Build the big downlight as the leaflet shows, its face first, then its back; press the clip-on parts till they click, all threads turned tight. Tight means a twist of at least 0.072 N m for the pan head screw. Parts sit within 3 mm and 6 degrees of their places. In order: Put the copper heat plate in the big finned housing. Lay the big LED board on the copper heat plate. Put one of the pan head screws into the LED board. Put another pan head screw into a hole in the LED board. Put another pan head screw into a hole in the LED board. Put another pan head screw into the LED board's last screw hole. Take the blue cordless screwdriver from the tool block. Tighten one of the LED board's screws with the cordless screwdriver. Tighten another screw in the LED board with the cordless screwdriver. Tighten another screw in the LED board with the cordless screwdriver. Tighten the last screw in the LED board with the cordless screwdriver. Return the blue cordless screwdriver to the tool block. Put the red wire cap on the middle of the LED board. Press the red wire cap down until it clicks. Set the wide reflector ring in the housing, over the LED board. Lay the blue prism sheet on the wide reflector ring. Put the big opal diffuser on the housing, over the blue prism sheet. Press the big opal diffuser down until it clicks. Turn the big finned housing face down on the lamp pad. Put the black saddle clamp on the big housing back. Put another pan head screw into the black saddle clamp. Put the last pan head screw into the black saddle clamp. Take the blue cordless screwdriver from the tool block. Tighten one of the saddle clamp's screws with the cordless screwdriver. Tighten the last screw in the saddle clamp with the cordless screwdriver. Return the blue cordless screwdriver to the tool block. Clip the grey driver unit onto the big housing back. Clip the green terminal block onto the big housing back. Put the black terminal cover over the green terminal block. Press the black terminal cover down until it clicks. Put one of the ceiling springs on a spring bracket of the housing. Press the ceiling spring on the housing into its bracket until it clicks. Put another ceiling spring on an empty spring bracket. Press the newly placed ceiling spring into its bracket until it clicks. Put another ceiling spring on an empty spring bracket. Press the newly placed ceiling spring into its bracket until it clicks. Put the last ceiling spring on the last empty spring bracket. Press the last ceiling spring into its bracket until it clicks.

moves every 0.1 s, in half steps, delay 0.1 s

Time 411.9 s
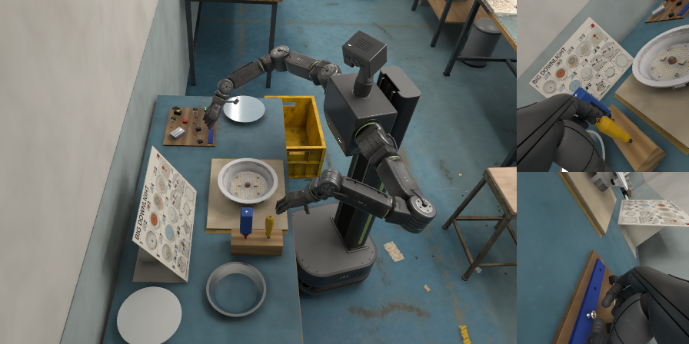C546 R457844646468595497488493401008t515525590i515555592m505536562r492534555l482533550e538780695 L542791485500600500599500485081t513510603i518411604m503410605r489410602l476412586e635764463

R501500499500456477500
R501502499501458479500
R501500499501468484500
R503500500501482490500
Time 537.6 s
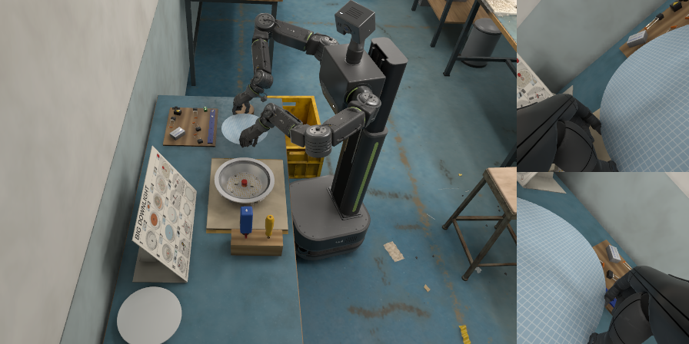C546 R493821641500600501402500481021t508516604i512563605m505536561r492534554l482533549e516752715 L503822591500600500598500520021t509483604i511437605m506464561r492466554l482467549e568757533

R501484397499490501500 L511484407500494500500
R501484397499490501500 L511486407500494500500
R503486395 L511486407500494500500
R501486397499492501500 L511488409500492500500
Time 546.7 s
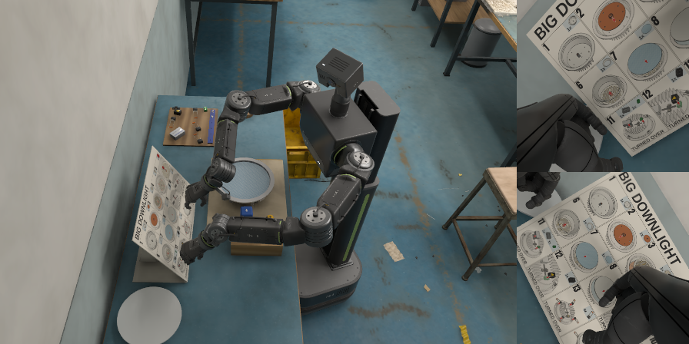C546 R455808490494599516406500466020t513516604i513562605m505537561r491534554l482533549e489754567 L457818442500600500599500515019t513483604i513438605m506464562r492466555l482467550e553758437

B540558509
B538556508
B537554508
B535551508
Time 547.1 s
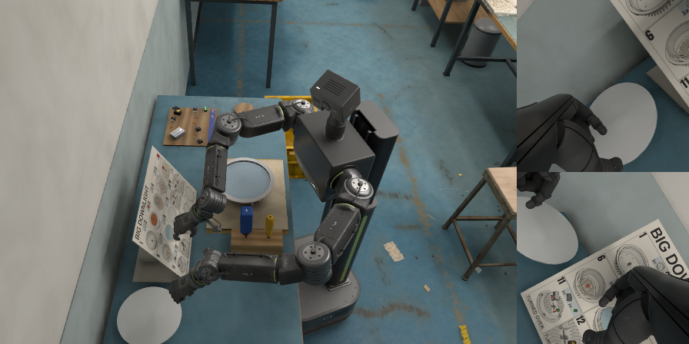C546 R450808458494599516407500464020t513516604i513562605m505537561r491534554l482533549e481754535 L452818410500600500598500518019t513483604i513438605m506464562r492466555l482467550e549758407

B533547508
B530543507
B527539506
B524535505
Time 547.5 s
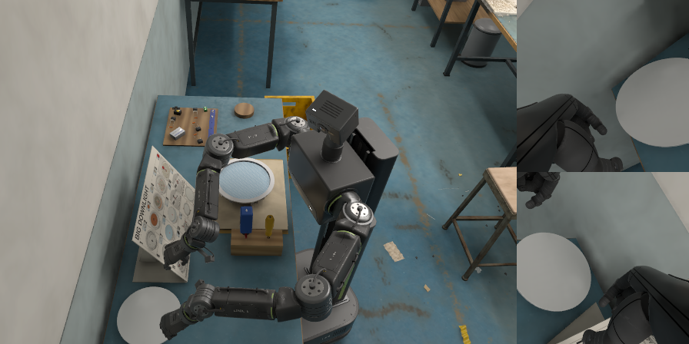C546 R446808432494599516407500462020t513516604i513562605m505537561r491534554l482533549e476754511 L450818384500600500598500520019t513483604i513438605m506464562r492466555l482467550e547758384

B521530505
B517524504
B513518503
B509513502
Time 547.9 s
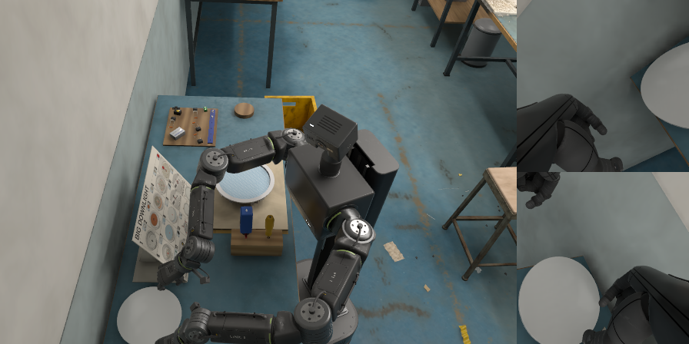C546 R444808417493599516408500461020t513516604i513562605m505537561r491534554l482533549e473754497 L449818369500600500598500521019t513483604i513438605m506464562r492466555l482467550e546758370

B505508501
hold
hold
hold
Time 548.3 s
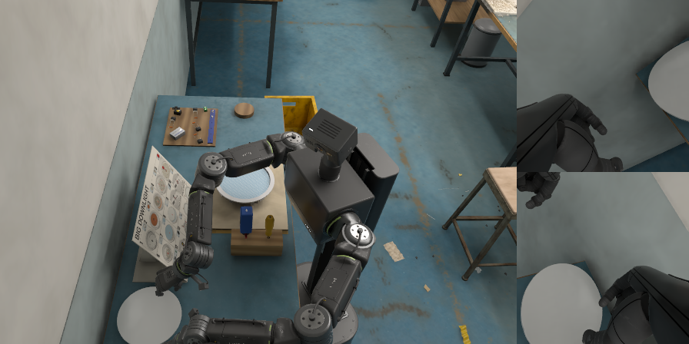C546 R444808415493599515408500461020t513516604i513562605m505537561r491534554l482533549e473754494 L449818367500600500598500521019t513483604i513438605m506464562r492466555l482467550e545758368

hold
hold
hold
hold
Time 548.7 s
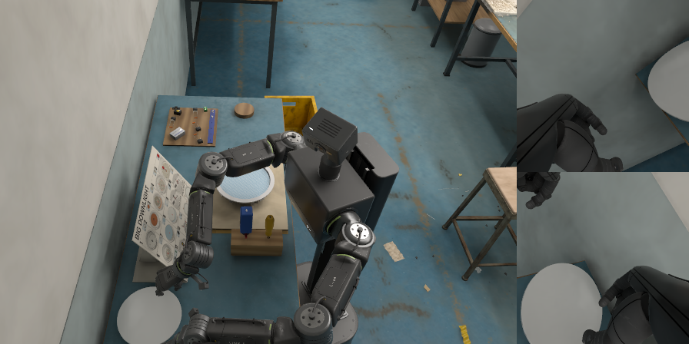C546 R444808415493599516408500461020t513516604i513562605m505537561r491534554l482533549e473754494 L448818367500600500598500521019t513483604i513438605m506464562r492466555l482467550e545758368

hold
R492510511501502501500e501500499 L487512510500502500500
R480524523506504503500e503494497 L472528517500506500500
R463542537510508504500e504490496 L448550527500510500500
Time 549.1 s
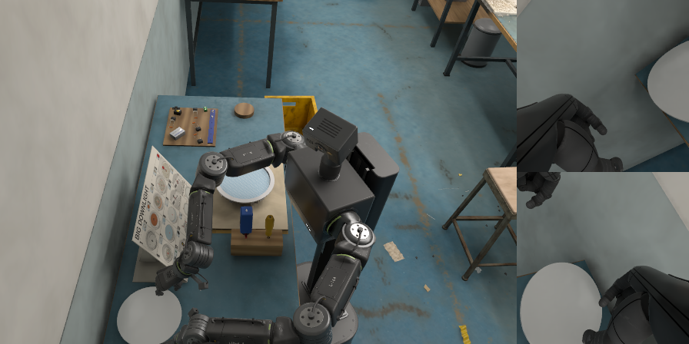C546 R443809416493598517408500462020t513516604i513562605m505537561r491534554l482533549e473753494 L447819368500600500598500520019t513483604i513438605m506464562r492466555l482467550e543759369

R452554548513510504500e501502496 L431564535499514499500
R442562555516512507500 L422570538499516501500
R436568561517512506500 L427570537499516501500
R435572562518512507500 L441558531499512501500
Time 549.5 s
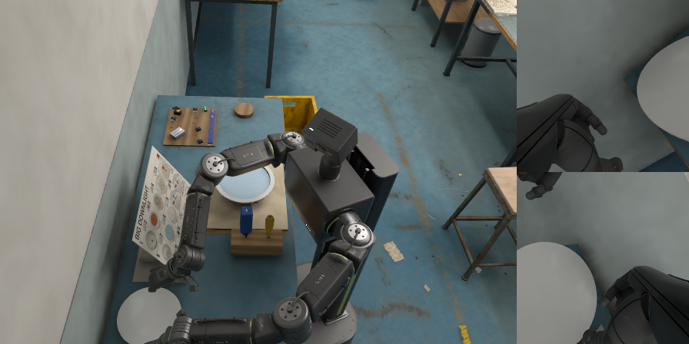C546 R433820425491596525405500467020t513516604i513562605m505537561r491534554l482533549e473755494 L434831373500600501599499511019t513483604i513438605m506464562r492466555l482467550e530768379

R436572564518512507500 L459542524499508501500
R442568558517512506500 L479524516
R448560552514512506500 L492510509499502501500
R459546541513510504500e507556493
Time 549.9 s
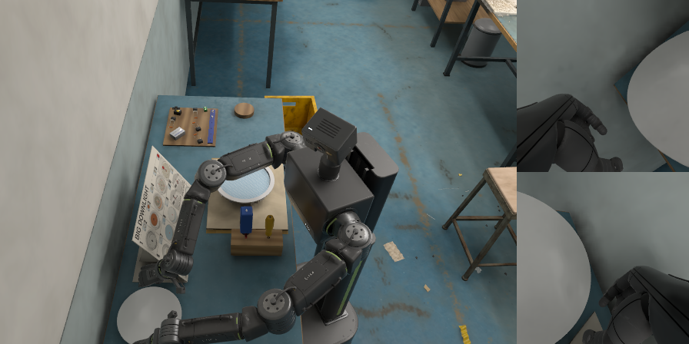C546 R423831435491593536403500474020t513516604i513562605m505537561r491534554l482533549e472764494 L429836376500600500600500508019t513483604i513438605m506464562r492466555l482467550e524774386

R472532531e503546494
R484518518e503530497
R494508511e501516499
R500502506501500501500e503512494
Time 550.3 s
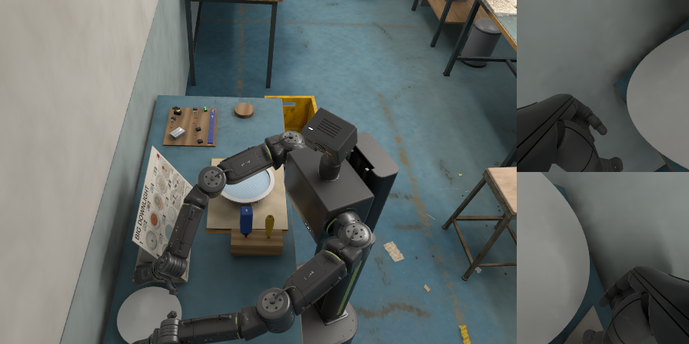C546 R419836438491592539403500477020t513516604i513562605m505537561r491534554l482533549e473769494 L428837376500600500600500508019t513483604i513438605m506464562r492466555l482467550e524774386

hold
hold
hold
hold
hold
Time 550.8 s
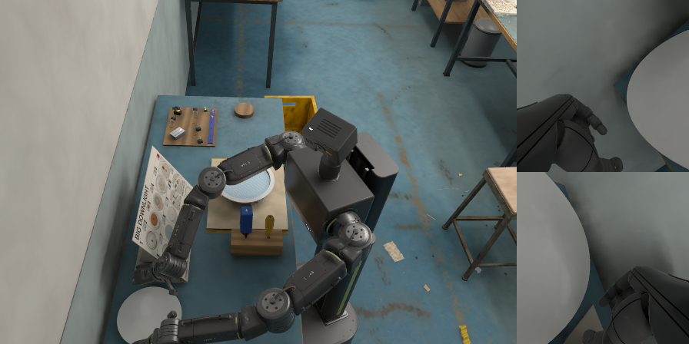C546 R419836438491591540403500477020t513516604i513562605m505537561r491534554l482533549e473769494 L428837376500600500600500508019t513483604i513438605m506464562r492466555l482467550e524774386

L506496503
hold
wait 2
R501514501 L503512503
R500530500e513536493 L501528501
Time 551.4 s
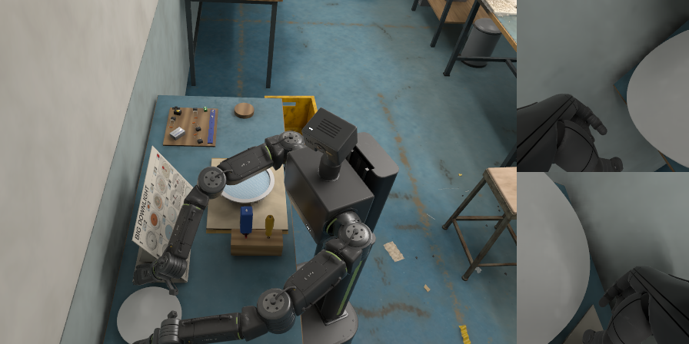C546 R419836438491591540403500477020t513516604i513562605m505537561r491534554l482533549e473770493 L429836376500600500600500508019t513483604i513438605m506464562r492466555l482467550e524774386

R501540501e513550490 L501538501
R501538501e514550494 L501538501
R503526497e516540490 L503524503
R506512494497502500500e513528487
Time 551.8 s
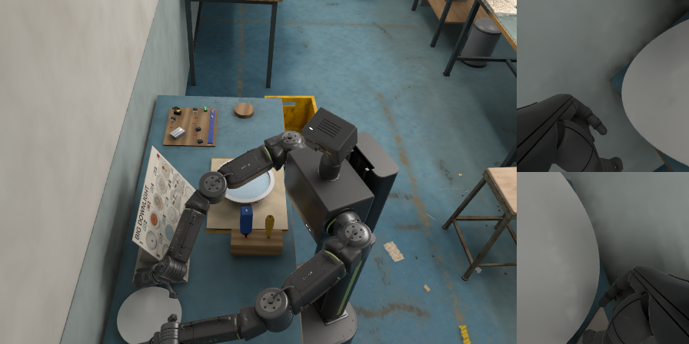C546 R419842438491591540403500477020t513516604i513562605m505537561r491534554l482533549e475777492 L428843376500600500600500508019t513483604i513438605m506464562r492466555l482467550e523778389

R508502491490504499500
R510498490483506497500
R513498490476508496500
R514498489473510496500
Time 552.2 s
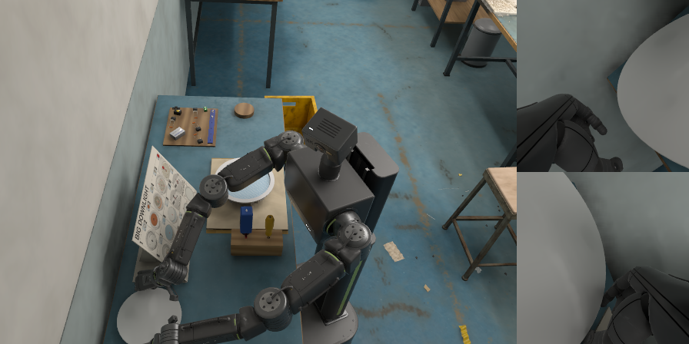C546 R420843436493594535402500479020t513517604i513562605m505537561r491534554l482533549e474778494 L428844376500600500600500508019t513483604i513438605m506464562r492466555l482467550e522779389

R516498490472512494500
R516498490470512496500 L504498504
R514498489469512494500 L504498507
R514498489467510496500 L504498510
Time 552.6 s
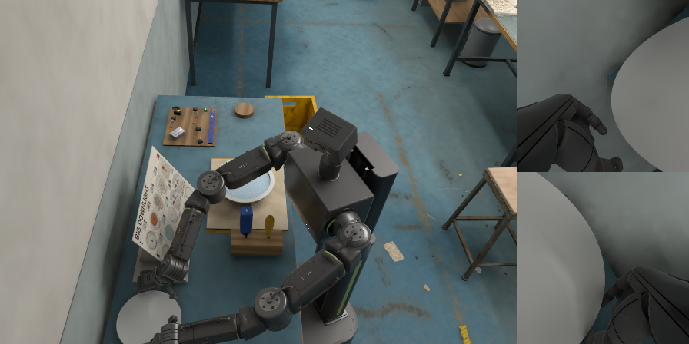C546 R422843433497598519401500486020t513517604i513562605m505537561r491534554l482533549e472778498 L428844376500600500600500508019t513483604i513438605m506464562r492466555l482467550e523779389

R514500489470510496500 L503496511
R516500487473510496500 L503496514
R511500489 L503496514
R507498490490504499500 L503498514
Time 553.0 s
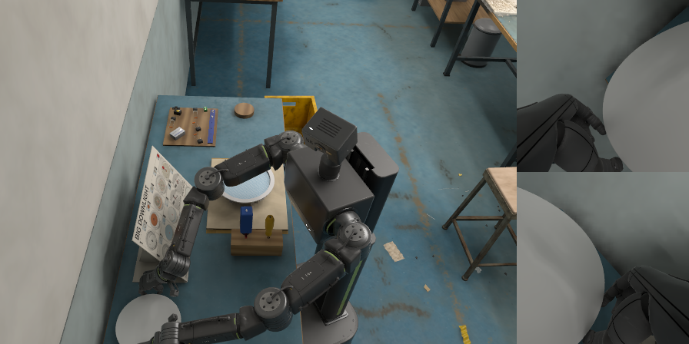C546 R424844430500600503400500492020t512517604i513562605m505537561r491534554l482533549e470780502 L428844377500600500600500508020t513483604i513438605m506464562r492466555l482467550e523778389

Li500501500
Lm500500499r500500499
L504498510500502500500i501502500
Ll500500499
hold
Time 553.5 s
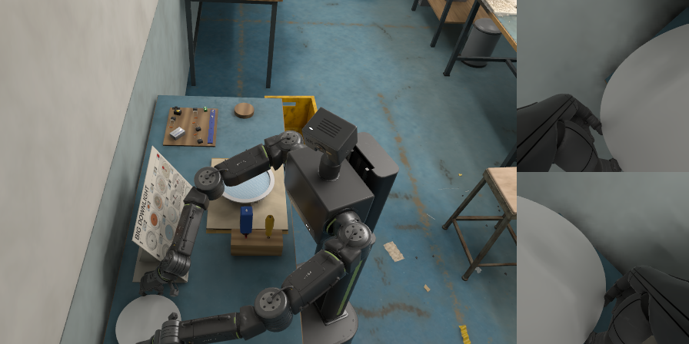C546 R424844429500600500400500493021t510516604i512562605m505537561r491534554l482533549e470780502 L428844378500600500600500508020t511483604i512437605m506464562r492466555l482467550e523778388

L501498510
hold
hold
hold
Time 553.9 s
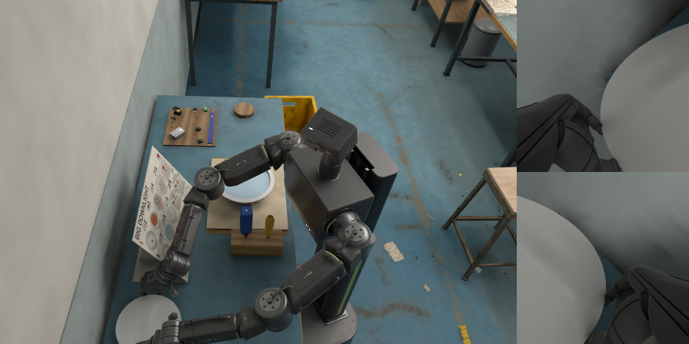C546 R424844429500600500400500493021t510516604i512562605m505537561r491534554l482533549e470780502 L428843378500600500600500508020t511483604i512437605m506464561r492467555l482467549e523778388

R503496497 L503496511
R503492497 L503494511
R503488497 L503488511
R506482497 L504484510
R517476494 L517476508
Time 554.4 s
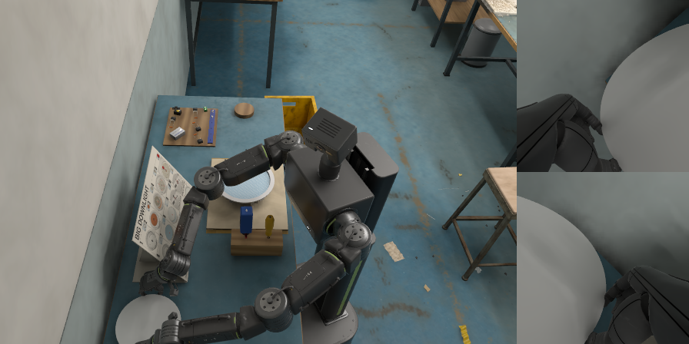C546 R424843429500600500400500493021t510516604i512562605m505537561r491534554l482533549e470779502 L428842378500600500600500508020t511483604i512437605m506464561r492467555l482467549e523777388

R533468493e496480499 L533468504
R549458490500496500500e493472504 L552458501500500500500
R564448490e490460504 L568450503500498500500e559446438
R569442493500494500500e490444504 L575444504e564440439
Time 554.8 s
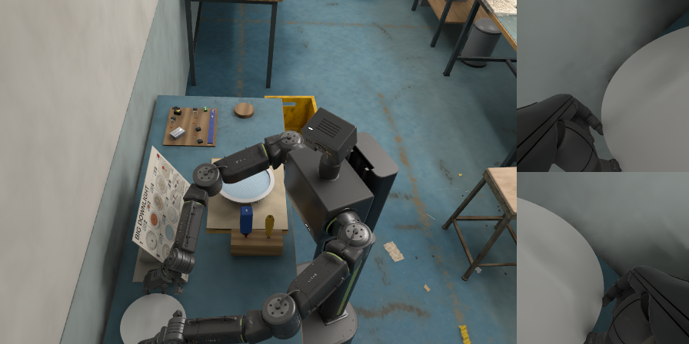C546 R431837428500600499400500492021t512516604i512563605m505537561r491534554l482533549e469775504 L435837377500600499600500508020t512483604i512438605m506464561r492467554l482467549e530771379

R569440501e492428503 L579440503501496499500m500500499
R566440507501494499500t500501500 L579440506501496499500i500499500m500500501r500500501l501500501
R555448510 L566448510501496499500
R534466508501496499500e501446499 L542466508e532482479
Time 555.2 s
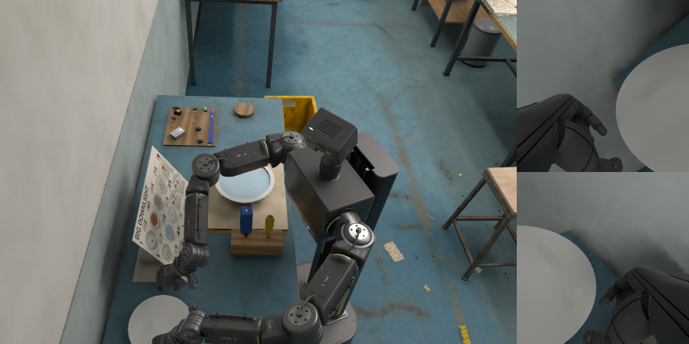C546 R442827428500600499401500489020t513517604i513562605m505537561r491534554l482533549e467765505 L447827378499600499599501511019t513483604i513438605m506464562r492467555l482467550e542761370

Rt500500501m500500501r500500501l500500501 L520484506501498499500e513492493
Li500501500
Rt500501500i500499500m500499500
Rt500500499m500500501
